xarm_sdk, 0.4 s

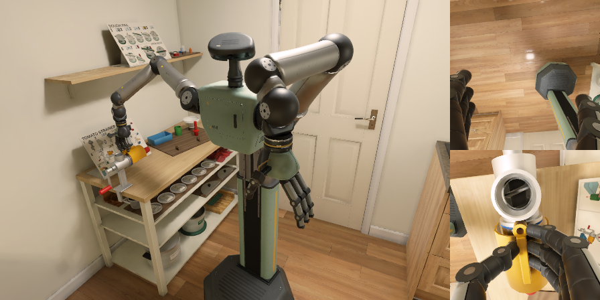R 216 -706 222, 0 -4 -100, 15 -99 4, 5, tips 0 -15 144, 23 10 146, 0 8 146, -23 9 147. L 496 458 489, 0 0 -100, 0 -100 0, 126, tips 0 76 145, 23 -74 147, 0 -74 147, -23 -74 147. Base. Camera 976 727 886, -68 -60 -42, -64 77 -5
right.set_servo_cartesian([216.3, -705.9, 222.4, 177.9, 0.6, 8.5])
right.set_gripper_position(36)
right.move_thumb(0.0, -14.9, 144.5)
right.move_index(23.0, 9.8, 146.4)
right.move_middle(0.0, 8.2, 146.5)
right.move_ring(-23.0, 8.8, 146.8)
left.set_servo_cartesian([496.3, 458.0, 489.2, 180.0, 0.1, 0.0])
left.set_gripper_position(850)
left.move_thumb(0.0, 75.7, 144.9)
left.move_index(23.0, -74.1, 146.5)
left.move_middle(0.0, -74.1, 146.5)
left.move_ring(-23.0, -74.1, 146.5)
base.move(0.0, 0.0, 0.0)

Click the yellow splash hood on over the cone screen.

right.set_servo_cartesian([215.4, -705.5, 212.9, 177.8, 0.6, 8.5])
right.set_gripper_position(0)
right.move_thumb(0.0, 21.1, 121.4)
right.move_index(23.0, -16.1, 131.5)
right.move_middle(0.0, -8.8, 138.4)
right.move_ring(-23.0, -14.2, 134.7)
left.set_servo_cartesian([496.3, 457.9, 489.2, 179.9, 0.1, 0.0])
base.move(0.1, 0.1, 0.0)
